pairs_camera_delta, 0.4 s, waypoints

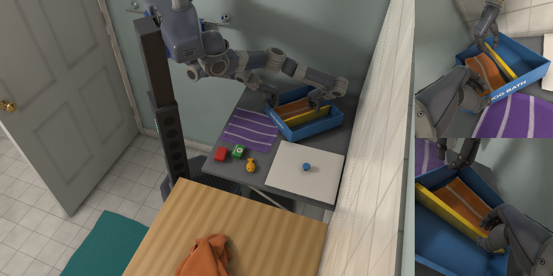R 521 -144 1712, 12 67 73, -45 -62 64, 21, tips 15 29 124, 21 64 126, 4 65 126, -13 66 121, -28 68 109. L 318 -156 1724, 21 83 52, -94 32 -14, 16, tips 15 -31 125, 21 -63 125, 4 -63 126, -13 -63 122, -28 -65 109. Base. Camera 1275, -7 -68 -73

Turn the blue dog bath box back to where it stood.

R: position x=+3 y=+20 z=+19 rotation rx=+0.5 ry=-0.6 rz=-0.2 grip=-16 thumb thumb_x=+0 thumb_y=+7 thumb_z=+0 index index_x=+0 index_y=-8 index_z=-1 middle middle_x=+0 middle_y=-10 middle_z=-1 ring ring_x=+0 ring_y=-8 ring_z=+0 little little_x=+0 little_y=-10 little_z=+0 | L: position x=+5 y=+18 z=+18 rotation rx=+0.5 ry=-0.2 rz=+0.1 grip=-16 thumb thumb_x=+0 thumb_y=-8 thumb_z=+0 index index_x=+0 index_y=+8 index_z=+0 middle middle_x=+0 middle_y=+10 middle_z=+0 ring ring_x=+0 ring_y=+8 ring_z=+0 little little_x=+0 little_y=+8 little_z=+0 | base forward=+0 left=+0 turn_left=+0.0
